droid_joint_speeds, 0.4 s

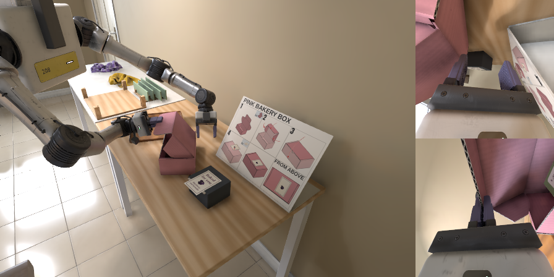R joints 53 15 -108 101 -55 -87 17, 466 51 967, 95 26 18, 17 5 -98, 2. L joints 55 24 -65 60 88 -56 -53, 655 114 888, 18 -59 -79, 96 29 0, 63. Torso joints 500. Base. Camera 876 -778 1449, -20 82 -53, 97 24 0

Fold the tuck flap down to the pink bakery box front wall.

[-0.08, -0.14, -0.12, -0.50, -0.57, -0.16, 0.38, 0.80, -0.09, -0.10, 0.01, -0.21, 0.05, 0.07, -0.22, 0.29, -0.001, 0.000, 0.000, 0.000]
